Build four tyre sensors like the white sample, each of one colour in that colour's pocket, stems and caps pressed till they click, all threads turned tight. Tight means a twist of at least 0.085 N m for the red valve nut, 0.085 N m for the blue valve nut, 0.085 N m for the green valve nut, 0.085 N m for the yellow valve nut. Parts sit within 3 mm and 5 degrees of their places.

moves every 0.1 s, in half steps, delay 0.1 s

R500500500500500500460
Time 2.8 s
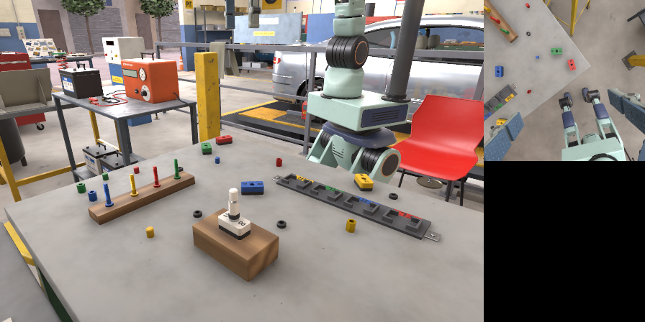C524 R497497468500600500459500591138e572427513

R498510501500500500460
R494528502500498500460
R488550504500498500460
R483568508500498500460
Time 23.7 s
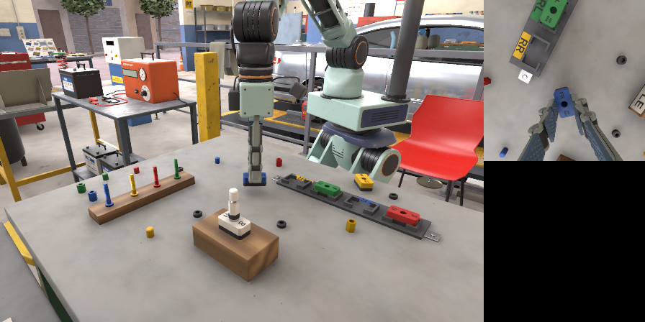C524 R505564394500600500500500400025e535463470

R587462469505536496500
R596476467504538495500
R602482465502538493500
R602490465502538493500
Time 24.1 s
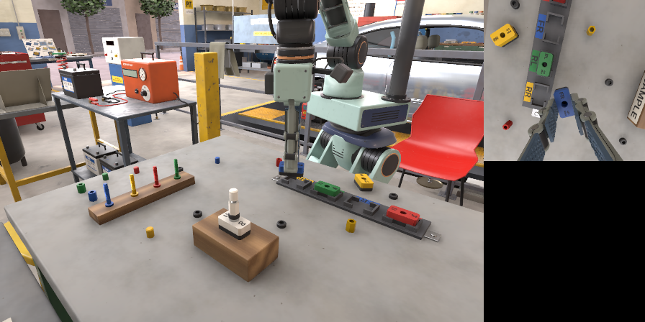C524 R522557388502600502476503403025e544459467

R602496465502538493500
R596504467502538493500
R584514471502538493500
R565526476501532494500
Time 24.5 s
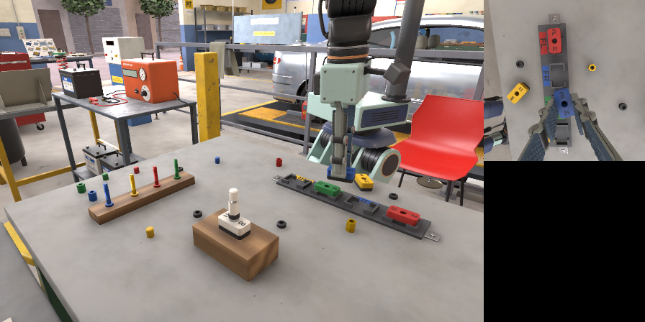C524 R546556380508600502446506416025e553458461

R543536484499526496500
R522538493499516496500
R506532498
R499520498499502498500
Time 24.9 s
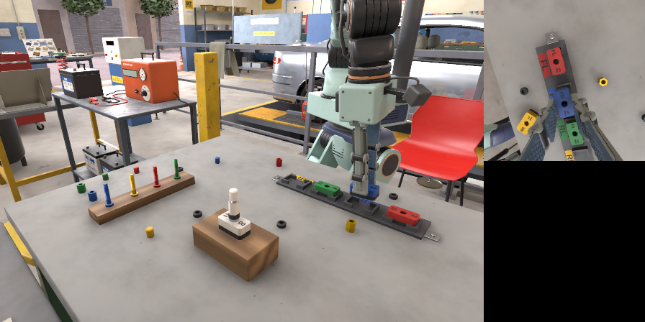C524 R554563377511599501434508426025e556461458

R500510500
hold
hold
hold
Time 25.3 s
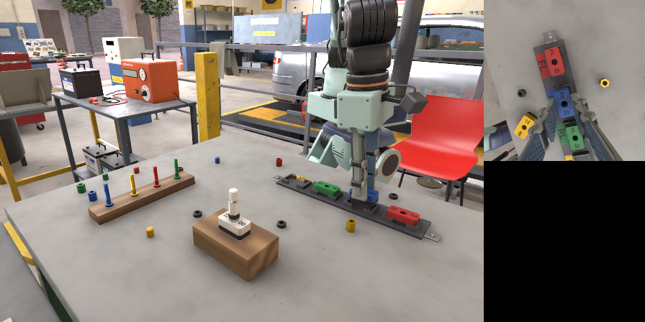C524 R554566377512599500433508426025e555462457

R498502501
R497504500
R497506500
R500506500
R497504500
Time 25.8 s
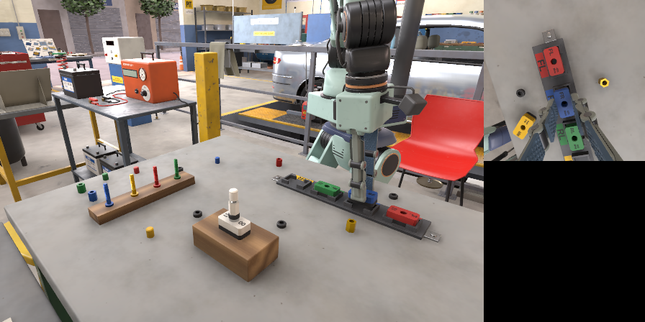C524 R554566377512599500433508426025e555462457

R494502499501500502500
R497502500500500507500
R503504500498500514500
R503506500498500517500
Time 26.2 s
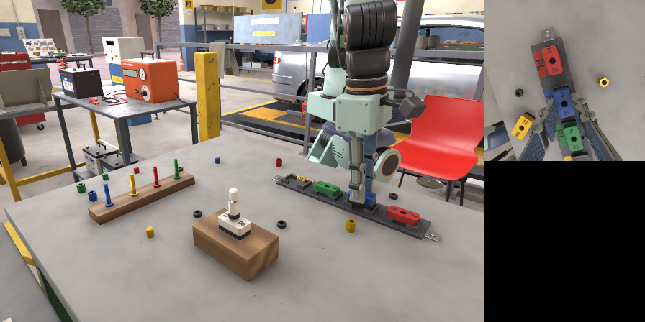C524 R554567377510599501433508426025e556462456

R503508500499500516500
R503510500
R502508499
R500506500500500500500
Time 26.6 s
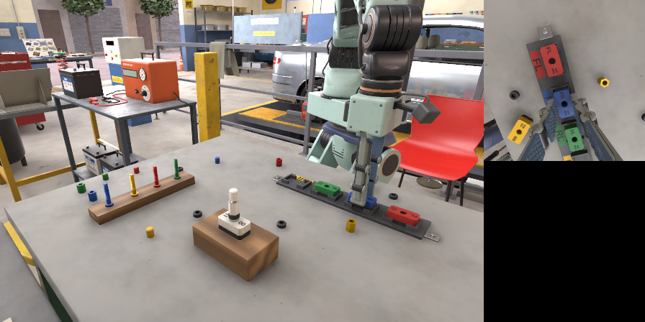C524 R555569377500600500432500426025e561460456

hold
hold
R500500500500500500521
hold
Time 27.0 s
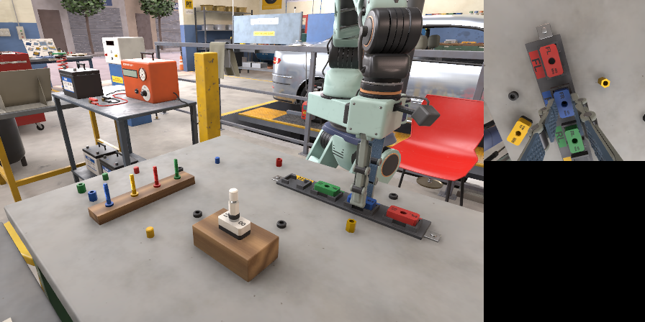C524 R555569377500600500432500426025e561460456

hold
hold
hold
hold
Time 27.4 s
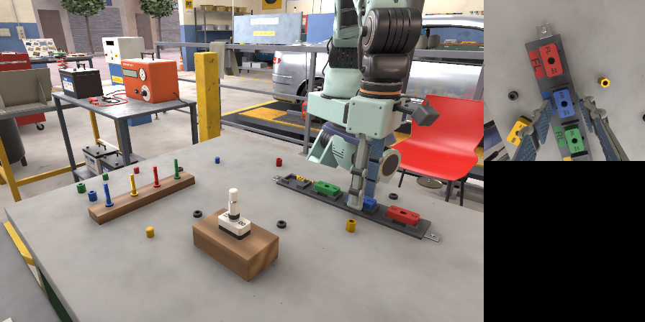C524 R555569377500600500432500426046e561460456

R503492500
R501474502
R507460515500512500500
R516456541500536500500
R527464565500556500500
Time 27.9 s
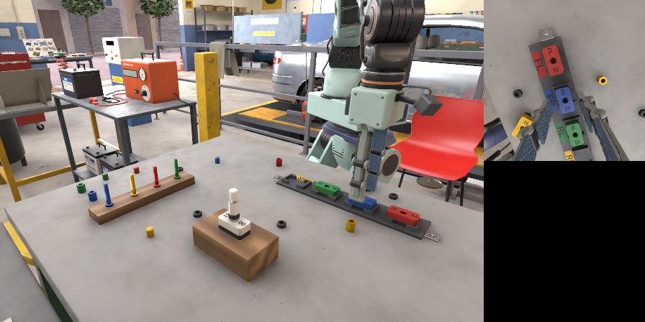C524 R555566378500600500432499427046e562457458

R535480582500566500500
R532500581503570500500
R529518571503572500500
R520532550502560499500
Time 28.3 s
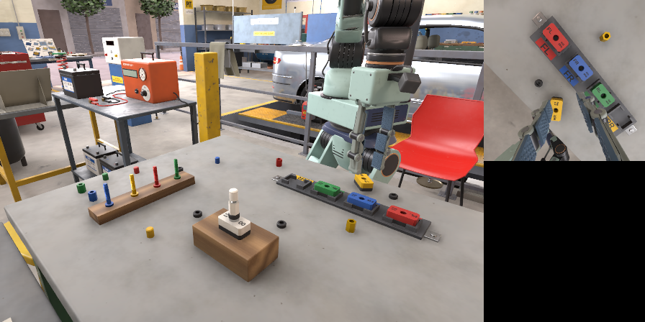C524 R562560395499600499405499469046e569445470

R510542523502536499500
R502542506502516499500
R498536501
R500520500
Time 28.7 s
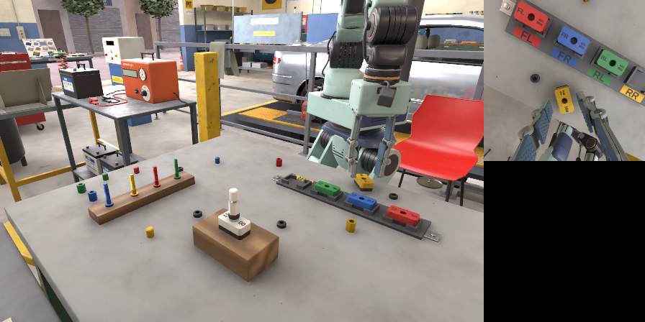C524 R565567401499600500400499499046e572444470

R500508500
hold
hold
hold
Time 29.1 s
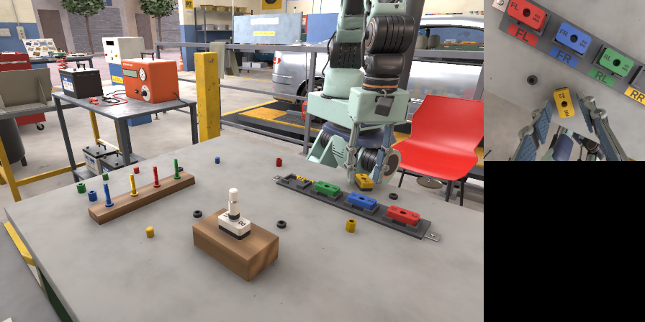C524 R565571401500600500400500500046e571445469

R500500500500500500460
R500500500500500500460
R500500500500500500460
R500500500500500500460
hold
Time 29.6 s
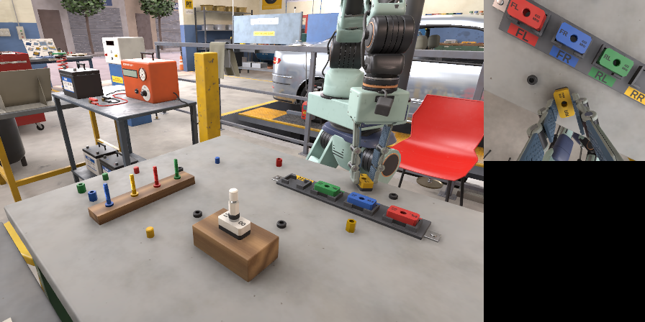C524 R565571401500600500400500500028e571445469

hold
hold
hold
R500490500
